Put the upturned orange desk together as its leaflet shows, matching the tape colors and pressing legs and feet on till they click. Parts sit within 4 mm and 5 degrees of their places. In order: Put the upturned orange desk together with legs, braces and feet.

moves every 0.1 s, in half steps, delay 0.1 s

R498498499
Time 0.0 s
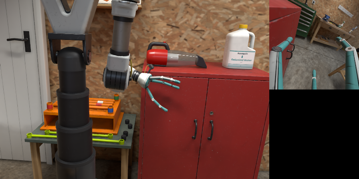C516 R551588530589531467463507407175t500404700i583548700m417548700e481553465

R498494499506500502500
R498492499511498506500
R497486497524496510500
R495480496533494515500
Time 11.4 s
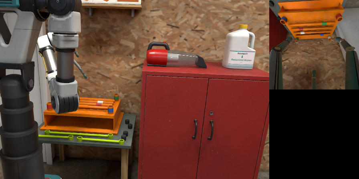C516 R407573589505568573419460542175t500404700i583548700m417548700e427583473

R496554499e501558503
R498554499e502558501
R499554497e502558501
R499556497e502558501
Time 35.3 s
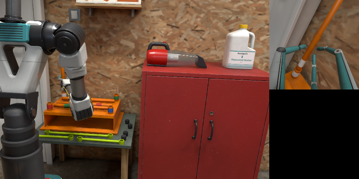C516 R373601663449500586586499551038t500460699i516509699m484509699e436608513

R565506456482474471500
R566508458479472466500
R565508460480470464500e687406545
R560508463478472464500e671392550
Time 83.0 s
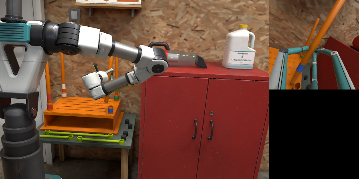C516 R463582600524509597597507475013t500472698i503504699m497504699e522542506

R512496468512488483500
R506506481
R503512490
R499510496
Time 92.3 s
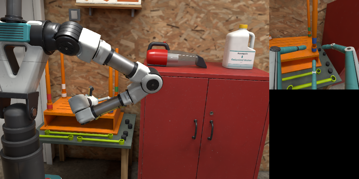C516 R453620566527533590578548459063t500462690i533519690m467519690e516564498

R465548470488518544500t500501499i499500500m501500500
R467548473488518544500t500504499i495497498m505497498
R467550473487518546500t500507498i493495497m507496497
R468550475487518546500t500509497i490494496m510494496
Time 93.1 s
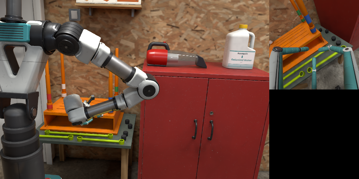C516 R443637558521557579538570440041t500470688i522513685m478513685e513570496

R471560493489518547500t500498500
R472562495489518547500e503494497
R474564496490516543500
R477562499492514537500
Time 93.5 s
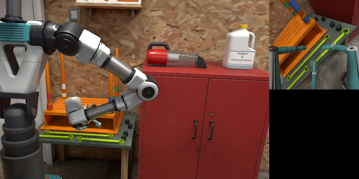C516 R438648556513566574513573433061t500463686i532518686m468518686e512571494

R484560503493510529500
R489552509
R494542511
R498528508
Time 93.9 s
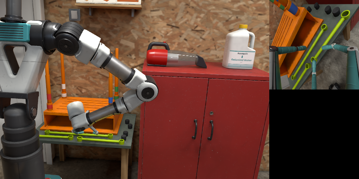C516 R435658556506570571496571430061t500463686i532518686m468519686e512572494

hold
hold
hold
hold
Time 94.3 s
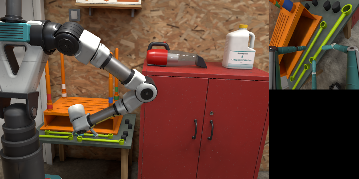C516 R434662557505571571495571430061t500463686i532518686m468519686e511573495

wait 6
R498512506500502500500
R496528511
R494546519500504500500
R493558521
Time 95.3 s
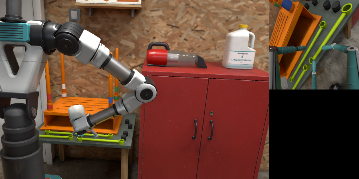C516 R435663558506571571495571430061t500463686i532518686m468519686e510574495

R495558517
R498550514e483518513
R498534512
R498520512
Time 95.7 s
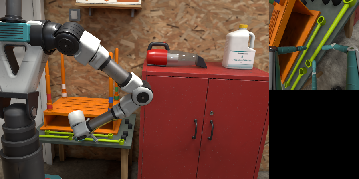C516 R434672561506571571494571430061t500463686i532518686m468519686e507578497

R498508512
R499502510
R500498506
hold
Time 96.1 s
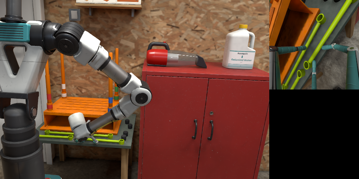C516 R434675563506571571494571430061t500463686i533518686m468519686e506579498

hold
hold
hold
Rt500505505
hold
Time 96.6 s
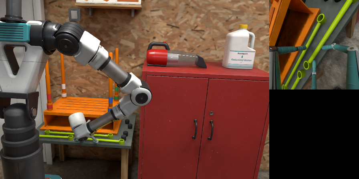C516 R434675563506571570494571430061t500463686i533518686m468519686e506579499

Rt500506505
Rt500506504
Rt500506504
Rt500507503
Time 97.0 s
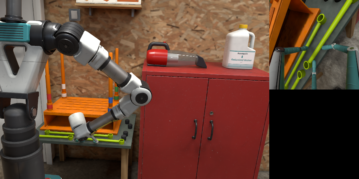C516 R434675563506571570494571430056t500471694i533518686m468519686e506579499

Rt500511501
Rt500513500
Rt500514499
Rt500514498
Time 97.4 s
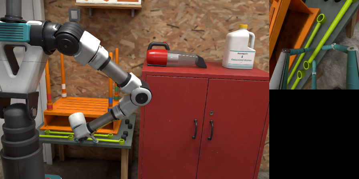C516 R434675563506571570494571430046t500485696i533518686m468519686e506579499

Rt500514497
Rt500514496
Rt500515495
Rt500514495
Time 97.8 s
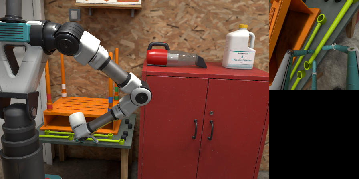C516 R434675563506571571494571430040t500497694i533520686m468520686e506579499

R499498497i499497500m500497500
R499490497t500512496i499496500
R499478497
R494456500502500501500t500511496m500495499
R484436503504498501500
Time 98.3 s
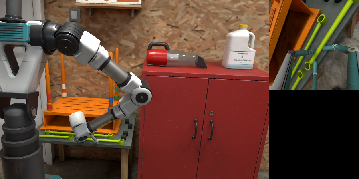C516 R434674563506571570494571429040t500500694i533523687m468523687e506578498

R465422506510492503500
R444414510517484505500
R424408514523478507500e500494513
R410404518527474509500
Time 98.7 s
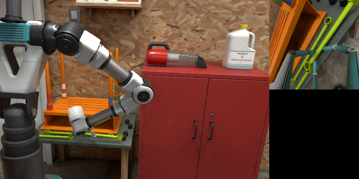C516 R430663564503568573495573432040t500500694i532524687m468522686e508576498

R401402521529472509500
R401404521530472510500
R399404520531472508500
R399404520530472510500
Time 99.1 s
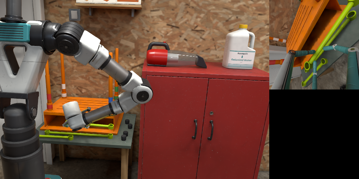C516 R415648568489557582500582443040t500500694i532524687m468522686e506577501

R398402522530472510500e483504534
R400402523530470510500e483500541
R404402526529470509500
R411400528525468508500
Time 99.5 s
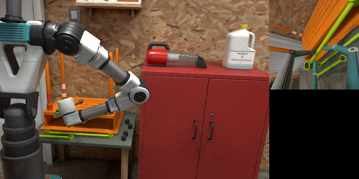C516 R400634571475544586502589455040t500500694i532524687m468522686e503579506

R422396534521468507500
R435390540517466505500
R447386546513464504500e530432545
R460380552510462503500e540412544
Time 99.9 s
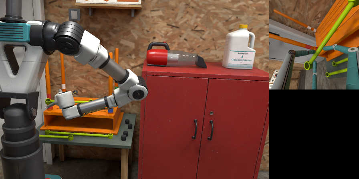C516 R384616577457530585505595469040t500500694i532524687m468522686e502576512

R473374559504460499500e550392541
R484370562501458498500e555378532
R490366564499456497500e555368526
R495364568497456497500e550362522
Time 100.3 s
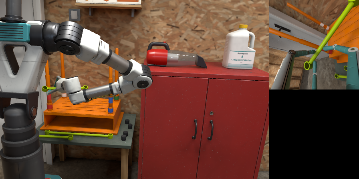C516 R378597585440527575510596474040t500500694i532524687m468522686e508562520

R497362568495454496500e539360523
R498362571495456496500e528358526
R498362571495456496500
R496360572495456496500
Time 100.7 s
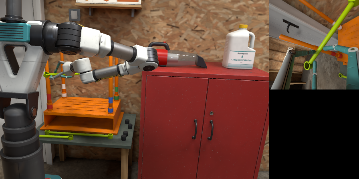C516 R376577595424530558518595475040t500500694i532524687m468522686e514540524

R496360572495456496500
R494360572495456496500
R493366569496458494500
R488376563495460490500
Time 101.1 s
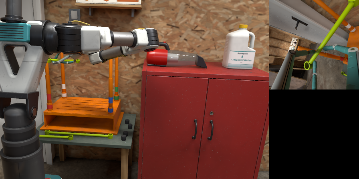C516 R375557606413533537525594477040t500500694i532524687m468522686e513518531

R480392557497464482500
R470410547499468477500
R460430540502472469500
R452448531503476463500
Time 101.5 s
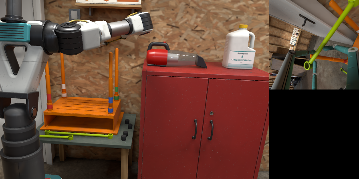C516 R373542613410538520534592481040t500500694i532524687m468522686e504499540

R443462526505480459500
R439474520506484456500
R441484515506486456500
R448490511506488460500
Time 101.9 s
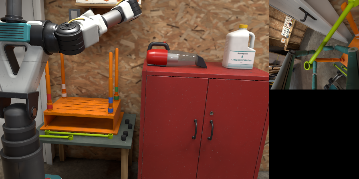C516 R365535618418556508555582488040t500500694i532524687m468522686e488483548

R462504507505492472500e422452519
R478516503504496482500e456480513
R489518501e478496510
Re494504506
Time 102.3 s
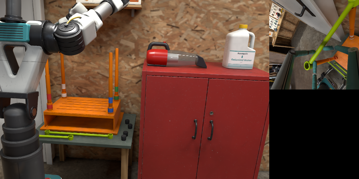C516 R359536620429570505570572494040t500500694i532524687m468522686e474473551

hold
hold
hold
hold
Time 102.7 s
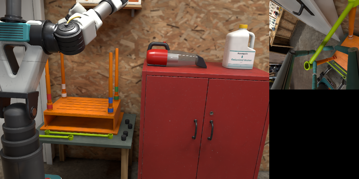C516 R359538620430571505571571494040t500500694i532524687m468522686e473473552

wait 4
R497496497
hold
hold
R497500497502498501500
R499506496506496502500
R499510496507494504500
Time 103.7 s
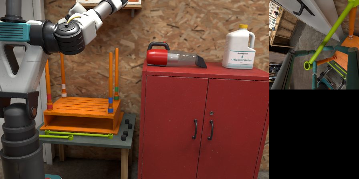C516 R359538620430571505571571494040t500500694i532524687m468522686e473473552

R501512496508494502500
R499514497
R499514497
R497514497
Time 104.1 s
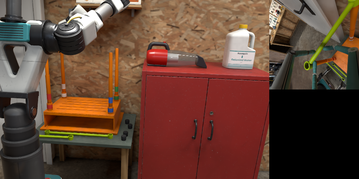C516 R359540619428570506570572499040t500500694i532524687m468522686e475475552

R499512497
R499512497
R499514497
R499514497
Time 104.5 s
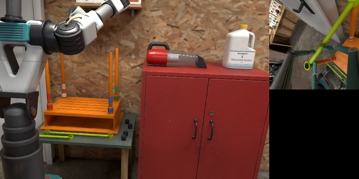C516 R359542619428570506570572499040t500500694i532524687m468522686e475476553

R499512497
R496508499
hold
hold
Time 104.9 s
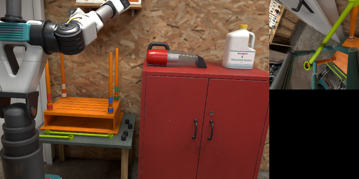C516 R359544619428570506570572499040t500500694i532524687m468522686e475478553

hold
hold
R499512497e498510506
R499530497e504518508
R499558497e506534514
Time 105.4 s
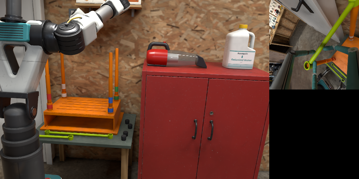C516 R359545620428570506570572499040t500500694i532524687m468522686e475478554

R499578497e506546521
R500592500e505556523
R499596497e505562525
R499596497e503560522
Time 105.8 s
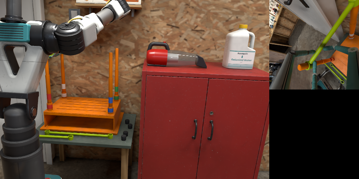C516 R359558620428570506570572499040t500500694i532524687m468522686e476483556

R499598497500500500500e503566522
R499594497e502562520
R499584497e500560519
R499566497e500546513
